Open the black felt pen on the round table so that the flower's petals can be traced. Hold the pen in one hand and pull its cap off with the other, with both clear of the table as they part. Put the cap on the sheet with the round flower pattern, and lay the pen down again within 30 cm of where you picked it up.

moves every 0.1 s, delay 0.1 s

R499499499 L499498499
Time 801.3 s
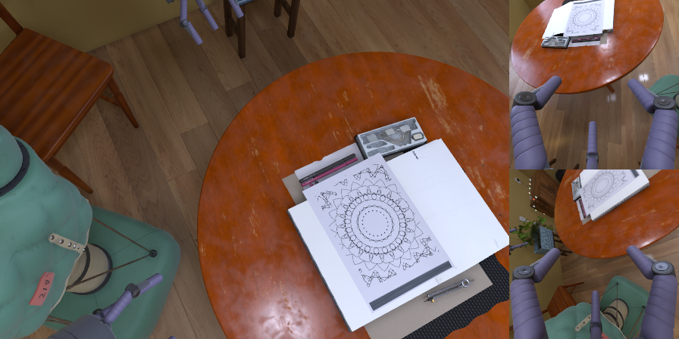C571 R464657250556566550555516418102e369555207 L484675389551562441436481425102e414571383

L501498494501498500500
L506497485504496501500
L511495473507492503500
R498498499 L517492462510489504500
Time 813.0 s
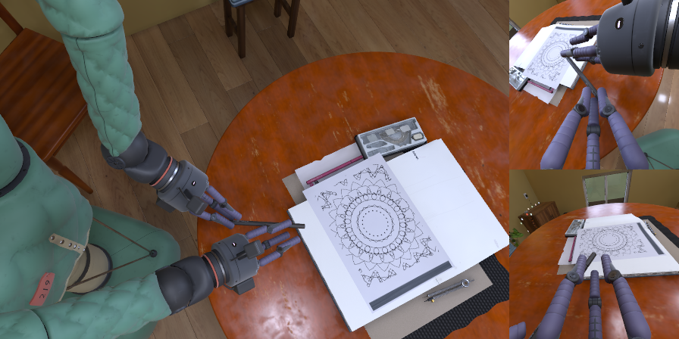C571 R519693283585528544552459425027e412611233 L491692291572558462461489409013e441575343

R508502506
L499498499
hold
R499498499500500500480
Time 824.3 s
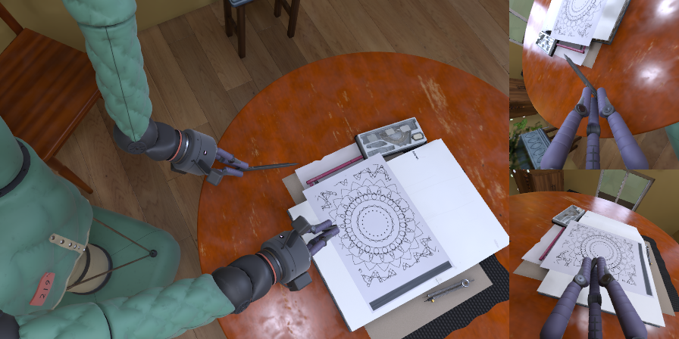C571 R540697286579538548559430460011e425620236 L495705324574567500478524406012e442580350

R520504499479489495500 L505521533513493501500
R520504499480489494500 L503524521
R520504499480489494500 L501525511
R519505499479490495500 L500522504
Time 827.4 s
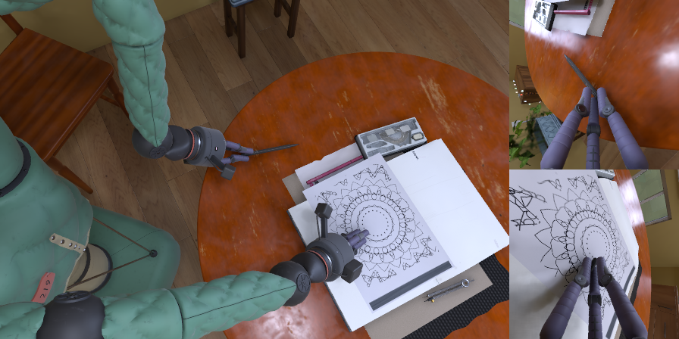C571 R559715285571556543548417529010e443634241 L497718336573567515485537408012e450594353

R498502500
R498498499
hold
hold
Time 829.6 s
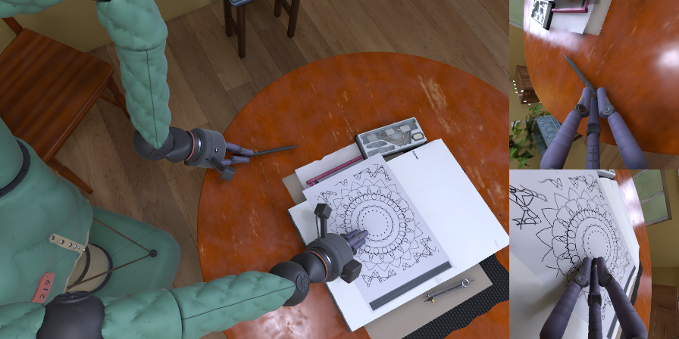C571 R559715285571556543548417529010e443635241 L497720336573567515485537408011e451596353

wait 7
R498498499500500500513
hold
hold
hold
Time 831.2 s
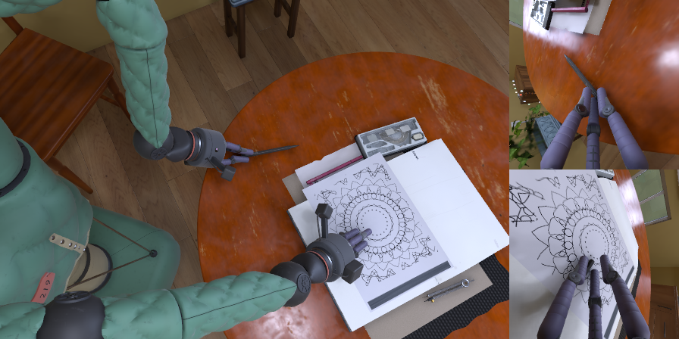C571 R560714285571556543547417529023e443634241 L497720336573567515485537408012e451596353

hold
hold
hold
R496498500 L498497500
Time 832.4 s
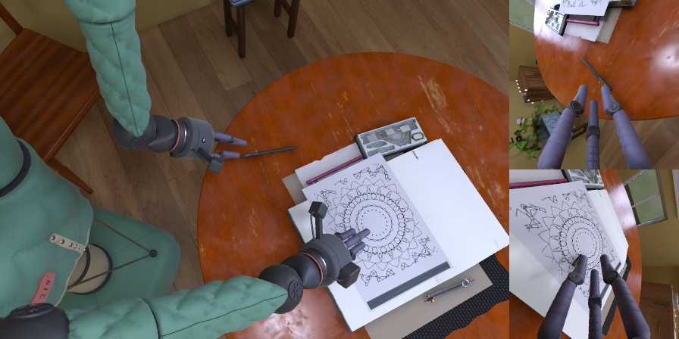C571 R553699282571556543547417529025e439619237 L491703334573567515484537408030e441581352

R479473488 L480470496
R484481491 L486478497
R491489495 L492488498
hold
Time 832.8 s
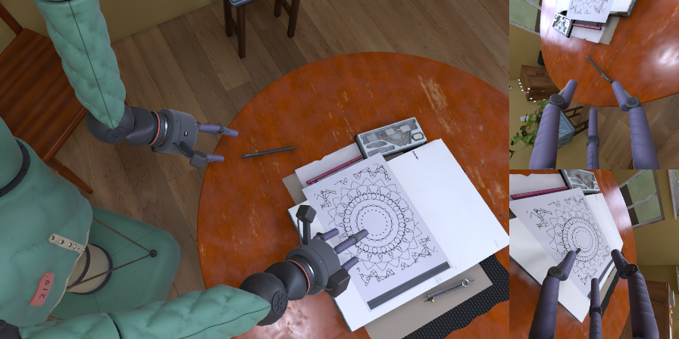C571 R547691278571556543547417529061e433609233 L485694333573567514484537408061e432570351

hold
L499498500
hold
hold
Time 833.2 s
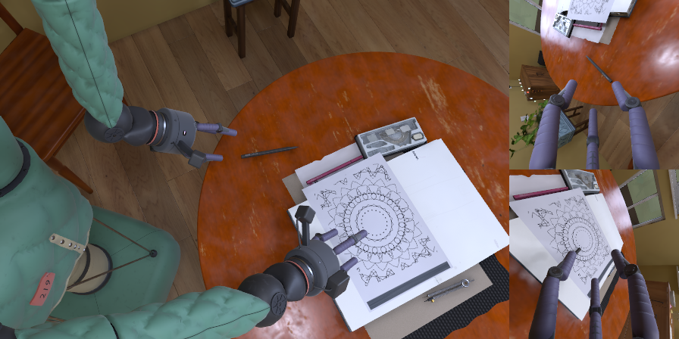C571 R547690278571556543548417529061e432608233 L484693333573567514484537408061e431569351

hold
hold
hold
hold
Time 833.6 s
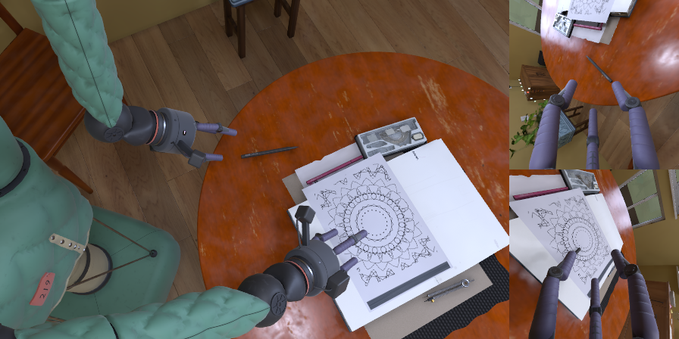C571 R547690278571556543548417529061e432608233 L484693333573567514484537408061e431569351

hold
hold
hold
hold
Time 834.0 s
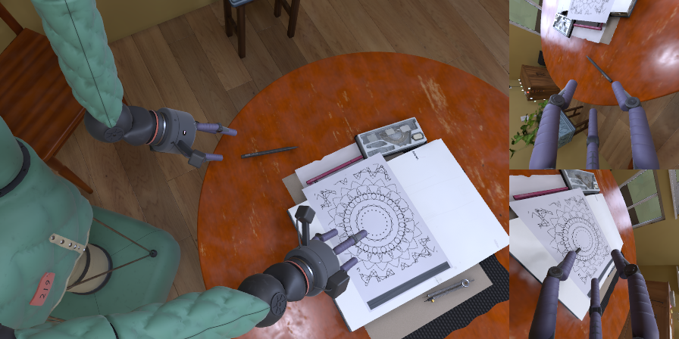C571 R547690278571556543548417529061e432608233 L484693333573567514484537408061e431569351

done
